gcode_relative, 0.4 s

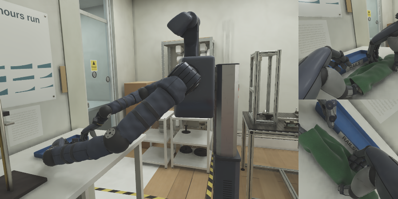R 629 35 15, 2 0 -100, 99 10 2, 46, tips 15 16 125, 21 78 125, 4 77 125, -12 78 122, -28 80 109. L 663 158 36, 8 -76 -64, -70 42 -58, 45, tips 15 -17 124, 21 -77 126, 4 -78 125, -13 -78 121, -28 -80 109. Base. Camera 1 976 421, 26 -95 -14, -97 -26 -4

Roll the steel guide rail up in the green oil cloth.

T1 G91 G1 X0.0 Y0.1 Z2.2 A0.0 B0.0 C0.0 S32.3
T1 M100 (thumb) 0.8 5.4 0.1
T1 M100 (index) 0.0 -8.1 0.0
T1 M100 (middle) 0.0 -7.8 0.0
T1 M100 (ring) 0.1 -8.0 0.0
T1 M100 (little) 0.0 -8.4 0.0
T2 G91 G1 X0.0 Y0.0 Z0.0 A0.0 B0.0 C0.0 S45.3
